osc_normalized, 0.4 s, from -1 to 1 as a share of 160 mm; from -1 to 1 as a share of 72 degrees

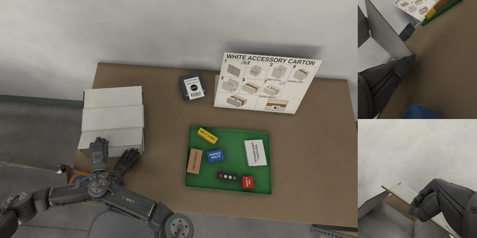R 544 49 220, 53 32 -78, 75 24 61, 1, tips 12 21 104, 17 33 102, 4 37 100, -11 38 102, -24 40 92. L 498 -41 -24, 18 0 -98, -94 29 -17, 25, tips 47 -88 62, 22 -120 81, 4 -129 85, -15 -122 81, -34 -103 71. Base. Camera 431 -308 1066, 31 7 -95, 22 -98 0

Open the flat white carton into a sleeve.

[0.004, 0.000, 0.019, -0.001, -0.017, 0.002, 1.00, 0.000, 0.000, 0.000, 0.000, 0.000, 0.000, 0.000, 0.000, 0.000, 0.000, 0.000, 0.000, 0.000, 0.000, 0.000, 0.000, 0.000, 0.000, 0.000, 0.000, 0.000, 0.75, 0.000, 0.000, 0.000, 0.000, 0.000, 0.000, 0.000, 0.000, 0.000, 0.000, 0.000, 0.000, 0.000, 0.000, 0.000, 0.000, 0.000, 0.000]
